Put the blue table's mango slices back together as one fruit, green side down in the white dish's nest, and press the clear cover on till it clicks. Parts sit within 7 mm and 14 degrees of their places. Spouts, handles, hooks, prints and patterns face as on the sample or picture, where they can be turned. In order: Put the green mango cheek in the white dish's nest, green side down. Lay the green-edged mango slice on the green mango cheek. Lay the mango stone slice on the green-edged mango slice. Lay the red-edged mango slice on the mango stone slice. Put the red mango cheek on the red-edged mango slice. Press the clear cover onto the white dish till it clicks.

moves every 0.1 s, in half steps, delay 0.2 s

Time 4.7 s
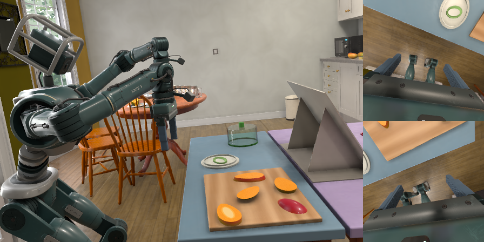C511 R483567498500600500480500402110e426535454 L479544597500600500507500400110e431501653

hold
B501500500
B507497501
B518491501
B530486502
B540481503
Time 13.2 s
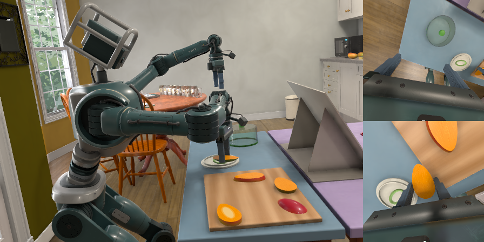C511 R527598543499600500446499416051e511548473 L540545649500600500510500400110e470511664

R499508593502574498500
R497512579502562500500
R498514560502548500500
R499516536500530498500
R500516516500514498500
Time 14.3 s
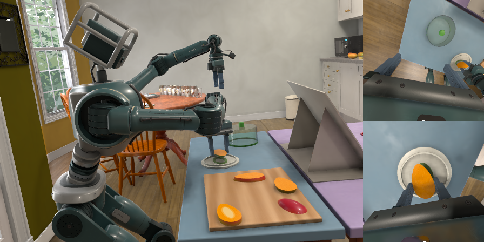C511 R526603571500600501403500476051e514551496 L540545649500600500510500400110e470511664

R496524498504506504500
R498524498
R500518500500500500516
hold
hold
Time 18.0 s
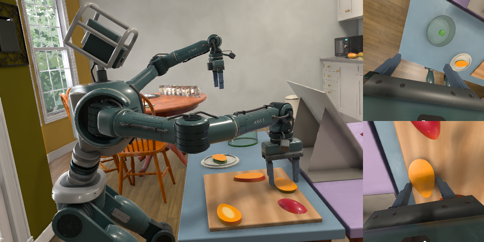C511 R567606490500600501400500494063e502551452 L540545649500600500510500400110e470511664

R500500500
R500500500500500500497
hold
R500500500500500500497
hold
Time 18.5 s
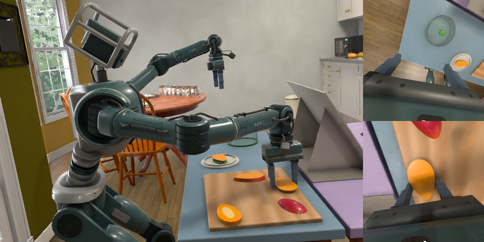C511 R567607490500600501400500494057e502551452 L540545649500600500510500400110e470511664

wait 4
R500500500500500500497
R500500500500500500509
hold
R500500500500500500497
hold
hold
hold
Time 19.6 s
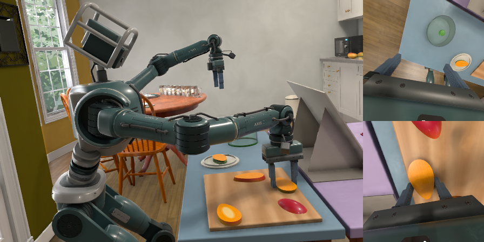C511 R567607490500600501400500494053e502551452 L540545649500600500510500400110e470511664

hold
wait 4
R498484500e502484498
R497468506500494500500e502478498
R488456523500472500500
R478456544500448500500
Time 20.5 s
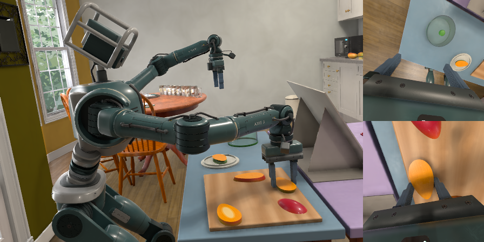C511 R567605491500600501400500493052e502548451 L540545649500600500510500400110e470511664

R471468559500430500500
R468484565500420502500
R466494567498418502500
R466496569500416500500
R464498570500416500500e512494521
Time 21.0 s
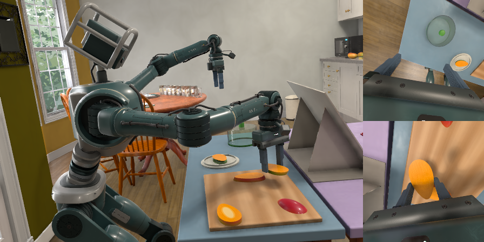C511 R559597506500600500425500433052e504547454 L540545649500600500510500400110e470511664

R464500570500418500500
R466500569500418500500
R466500567500416502500
R466498567500416502500
R466498567500418500500e516496537
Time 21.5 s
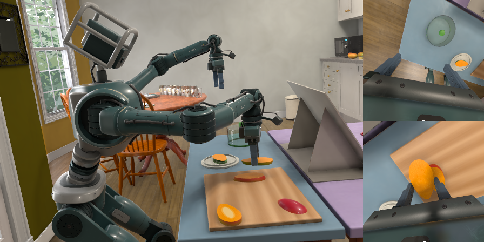C511 R549597525500600500495500400052e508546462 L540545649500600500510500400110e470511664

R466500569500418500500e516494541
R466498569500416500500e516496547
R464498570500416500500e514498547
R464500568500418500500e512500547
R466500567500418502500e511500549
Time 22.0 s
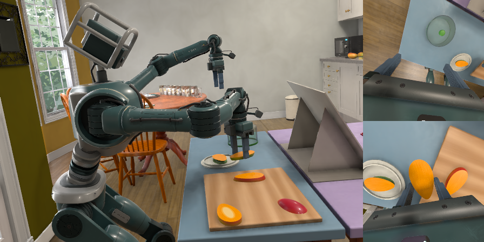C511 R539596544500600500568500426052e512546473 L540545649500600500510500400110e470511664

R466500567500416502500e511496555
R466500567500418500500
R468504565500422500500
R473504555502432500500
R478512542502448500500
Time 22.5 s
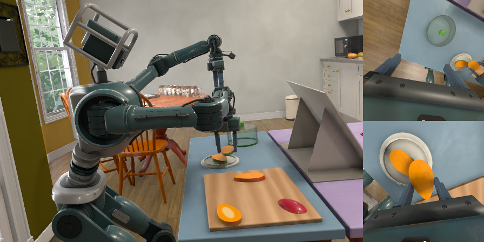C511 R530597562500600500600500495052e514545488 L540545649500600500510500400110e470511664

R487516527500466500500
R493516513500484500500
R496510504500494500500
hold
hold
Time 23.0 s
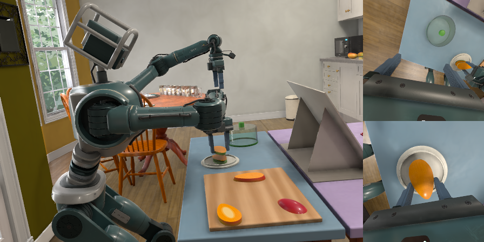C511 R526600569500600501597500523052e515547494 L540545649500600500510500400110e470511664

hold
R500514500502500502500
R498526500
R498524500502500502500
R498516500502500500517
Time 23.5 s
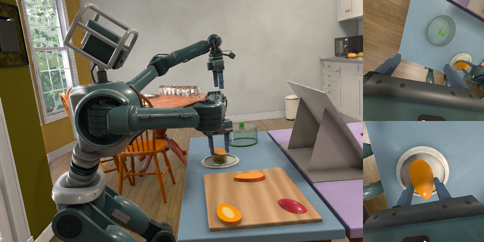C511 R526604569499600502597501524052e514549493 L540545649500600500510500400110e470511664

R500508500
R500502500500500500500
hold
R500500500
hold
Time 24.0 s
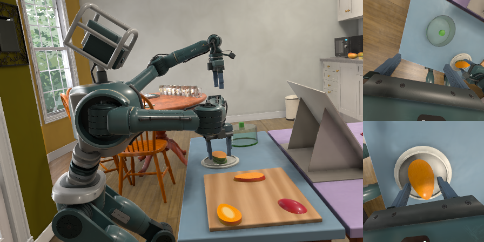C511 R526605569499600502597501524069e514551493 L540545649500600500510500400110e470511664

hold
R500484498
R499468488
R497468452e500476454
R494480414
R491488388500502500500
R491492380
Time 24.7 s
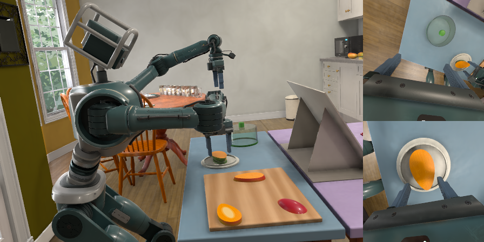C511 R525599556499600502597500523069e514547483 L540545649500600500510500400110e470511664

R490496376498502502500
R490498376
R490498376498502500500
R490498376e432492396
R492498376e425486405
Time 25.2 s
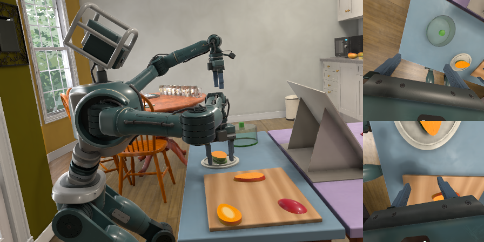C511 R523598525499600502598500522069e502547452 L540545649500600500510500400110e470511664

R492498376498502502500
R490500376
R490498376500502500500
R490498376
R490500376498502500500
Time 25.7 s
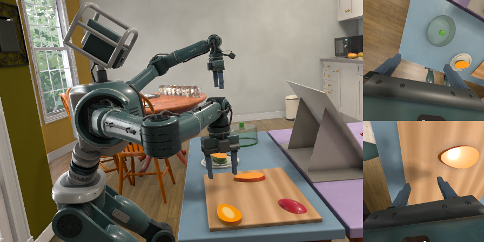C511 R521597488499600502598500520069e478545428 L540545649500600500510500400110e470511664

R491502378
R493504384498502500500
R493510404
R495514426
R496518454498502500500
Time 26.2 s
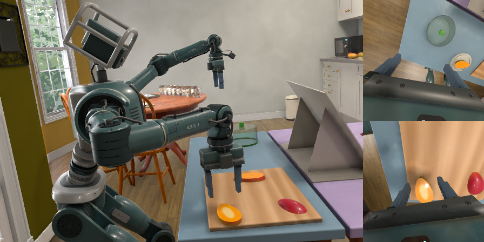C511 R519599458499600501598500519069e456543419 L540545649500600500510500400110e470511664

R498518480
R500512496
hold
hold
hold
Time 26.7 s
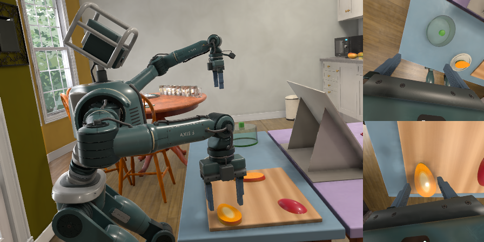C511 R518602454500600501598500518069e452542418 L540545649500600500510500400110e470511664

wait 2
R502514500
R502530500500498500497
R502530500
R502520500500500498497
R500510500
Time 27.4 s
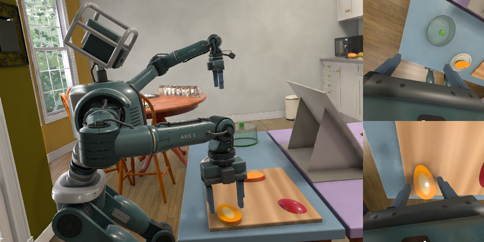C511 R519606454499600501598501519066e453543418 L540545649500600500510500400110e470511664

R500504500502500500497
R500500500
R500500500500500500497
hold
hold
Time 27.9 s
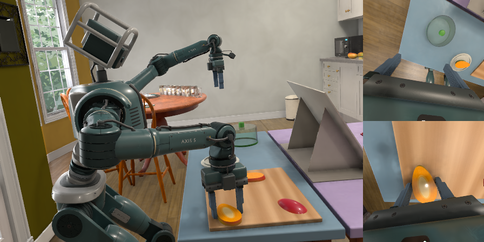C511 R519608454500600501598500519057e453543418 L540545649500600500510500400110e470511664

hold
R500500500500500500497
R500500500500500500496
hold
hold
hold
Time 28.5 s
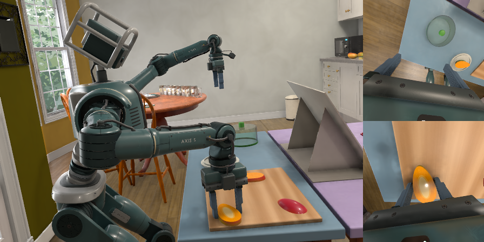C511 R519608454500600501598500519054e453543418 L540545649500600500510500400110e470511664

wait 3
R500486502
R501468506500504500500
R502450524500520500500
R505442548500538500500
R505452576500558500500
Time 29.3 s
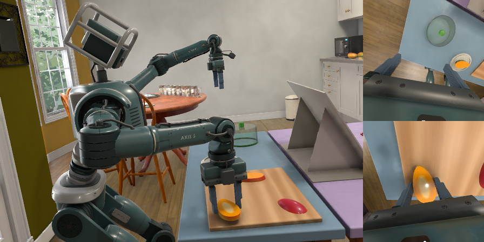C511 R519600458500600501600500508054e454543418 L540545649500600500510500400110e470511664

R507470596500572500500e564500518
R508486602500580500500e575500525
R508494604500582500500e579500533
R508498602500582500500
R508498602500582500500
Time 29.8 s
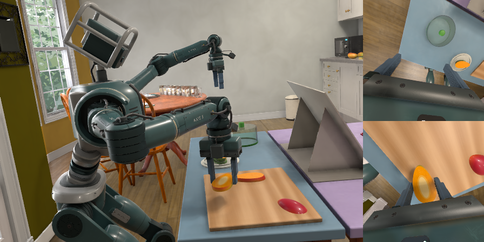C511 R521594484500600500582500443054e471543424 L540545649500600500510500400110e470511664

R508500604500582500500
R508500604502582500500
R508500602502580500500
R506498602502580500500e569500574
R506498602500582498500e566496582
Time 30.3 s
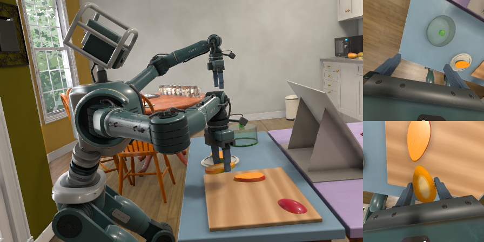C511 R523594512500600500520500402054e493545440 L540545649500600500510500400110e470511664

R508498602500582498500e560496587
R508500604502582500500e553502589
R508498602502580500500e545502590
R508498602502580500500e537498589
R508500602502580500500e531496594
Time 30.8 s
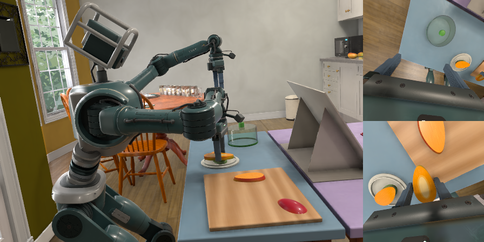C511 R524593540499600500447499415054e509544464 L540545649500600500510500400110e470511664

R505500600502578498500
R505502594502574498500
R506504580502564498500
R504512562502550500500
R503516536502530500500
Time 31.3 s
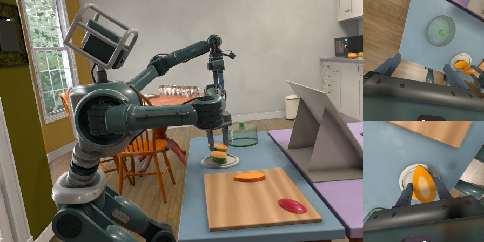C511 R525594563499600500408500462054e514544488 L540545649500600500510500400110e470511664

R503516516502514500500
R501510506
hold
hold
hold
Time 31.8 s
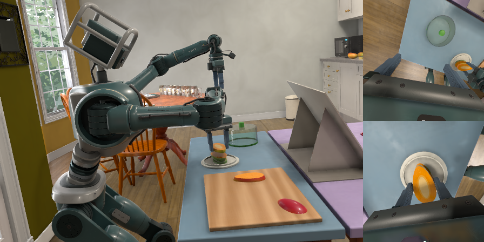C511 R526597569499600501403499476054e515546493 L540545649500600500510500400110e470511664

R502514500498500500500
R504528500
R502528500498500500500
R500518498498500500513
R500510500
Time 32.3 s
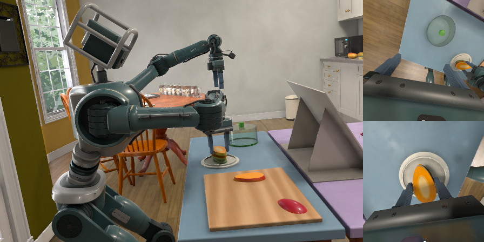C511 R526602568499600500403499476054e514548494 L540545649500600500510500400110e470511664

hold
hold
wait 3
R500484498
R501468490500494500500
R504468457500472500500
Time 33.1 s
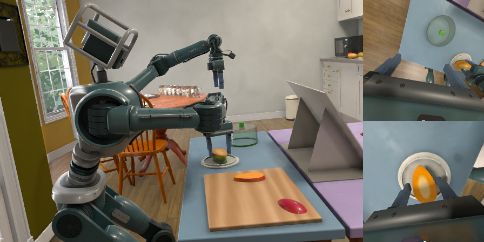C511 R526601568499600499403499476067e514548494 L540545649500600500510500400110e470511664

R509480421500450500470e494484420
R510490397500434500500e488486399
R509496387500426500500e478494392 Le500500498
R511500382500424502500e470498394
R511498380500424502500
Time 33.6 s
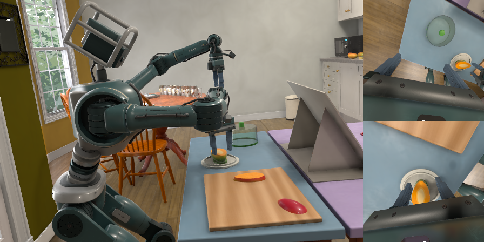C511 R528597547500600500425500434047e512545473 L540546649500600500510500400110e470511664

R509506385498426500500
R510508393500430500500
R510512413500442502500
R508516433498456502500
R504518461498472500500
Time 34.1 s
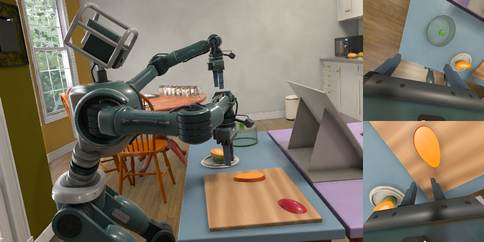C511 R531598518500600501480501402037e500546448 L540545649500600500510500400110e470511664

R500518484
R500512496500498500500
hold
hold
hold
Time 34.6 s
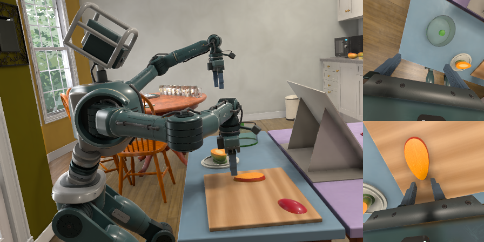C511 R532601512500600501492501400037e497547445 L540545649500600500510500400110e470511664

hold
R500518502
R502534502
R508532501
R514518499498498500500
R518508496500492500500
R520502494500488500500
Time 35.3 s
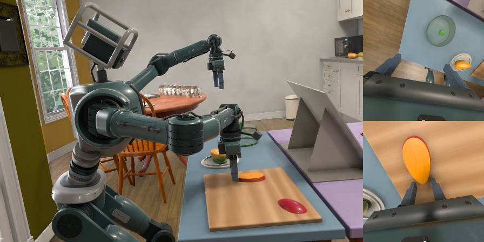C511 R534607513499600500493500400037e498549446 L540545649500600500510500400110e470511664

R540500494
R564500498500498500497e518494524
R580500498e525492536
R584498498500500498490
R578498499
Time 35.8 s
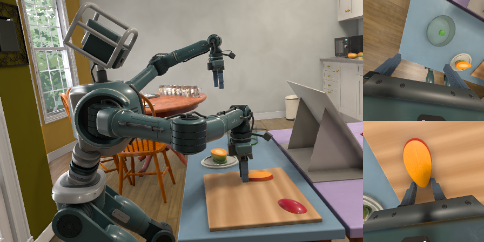C511 R545608512499600501498501400036e502549451 L540545649500600500510500400110e470510664

R570498497
R550500499500500500504
R530500499
hold
R504500500
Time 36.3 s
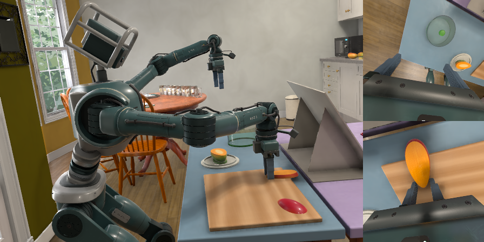C511 R563608512499600501498501400036e507549461 L540545649500600500510500400110e470511664

hold
hold
hold
hold
R500484500500500500531
R506472501
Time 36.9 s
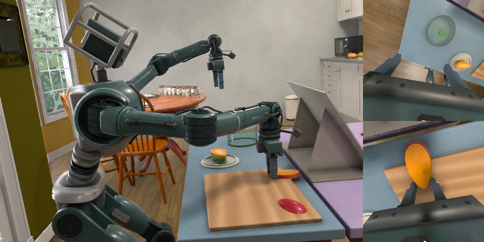C511 R564608512499600501498501400037e507549461 L540545649500600500510500400110e470511664

R534474501
R560484498
R564494498
R556500499
R540500500500502498500
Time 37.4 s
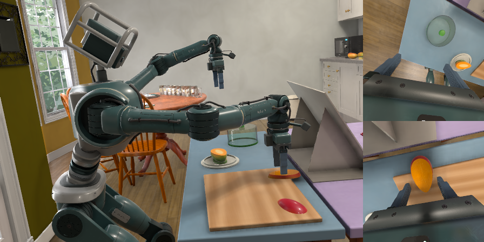C511 R574603511499600501498501400068e511547470 L540545649500600500510500400110e470511664

R524500500
R510500499
hold
hold
R504516498
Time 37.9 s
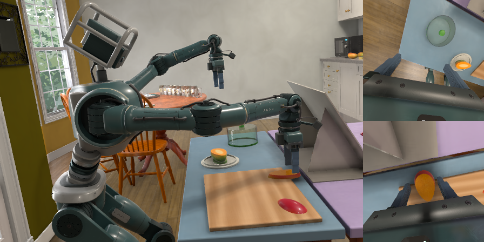C511 R580603511499600501497501400068e513547477 L540545649500600500510500400110e470511664

R506530497500502500497
R504532498
R502522500500502500497
R500510500
R500504500500500500497
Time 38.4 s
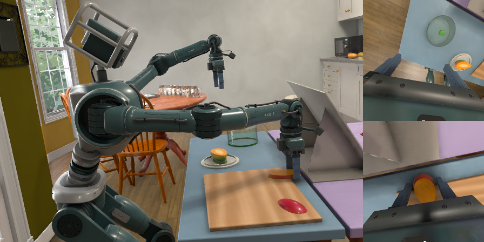C511 R581609511499600501496501400062e513549478 L540545649500600500510500400110e470511664

hold
R500500500500500500497
hold
hold
R500500500500500500497
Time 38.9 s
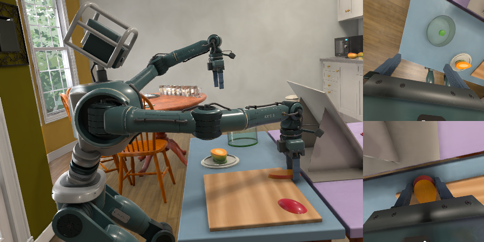C511 R581609511499600501496501400057e513550478 L540545649500600500510500400110e470511664

hold
hold
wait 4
R500484500
R496464504500496500500e501476494
R484442520500484498500
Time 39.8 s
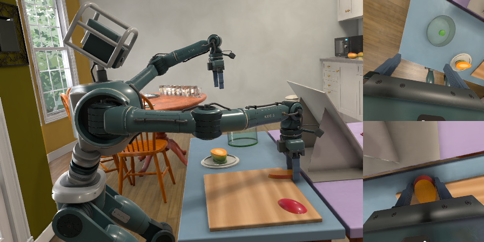C511 R581608511499600501496501400054e513549478 L540545649500600500510500400110e470511664

R466432541500468498500
R444442568500446500500
R428460587500430500500
R419478596502422500500e502490500
R417488598502420500500e503492512
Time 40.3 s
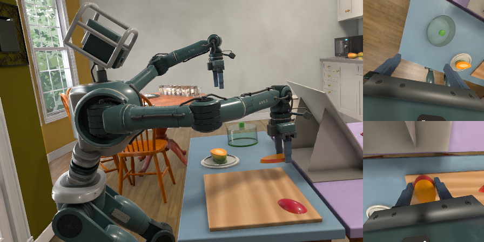C511 R571594522501600501527500404054e512542474 L540545649500600500510500400110e470511664

R417492600502420500500e506496526
R417494602502420500500
R417494600502420500500
R417494600502420500500
R417494598502422500500
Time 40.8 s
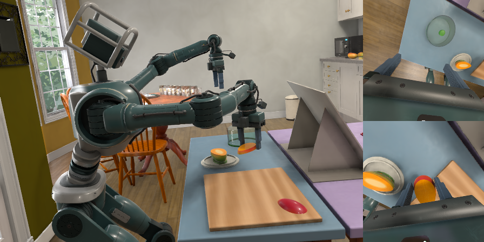C511 R548591549501600503586501449054e514542481 L540545649500600500510500400110e470511664

R420496594502426500500e506498562
R431502581502436502500e503498558
R448506561502450502500e501500548
R467512537502468500500
R484516520502484500500
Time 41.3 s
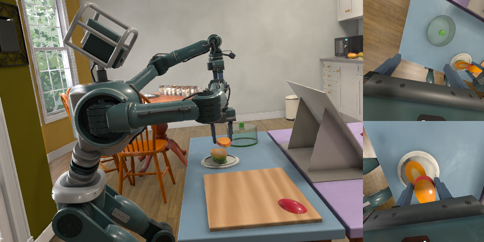C511 R527590573499600505599501514054e515542497 L540545649500600500510500400110e470511664

hold
hold
hold
hold
R498518502
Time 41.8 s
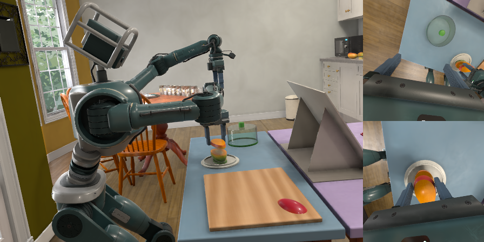C511 R524593577498600506597500525054e515543499 L540545649500600500510500400110e470511664

R496534504
R498534502498500498500
R500524500498500498512
R500512500
hold
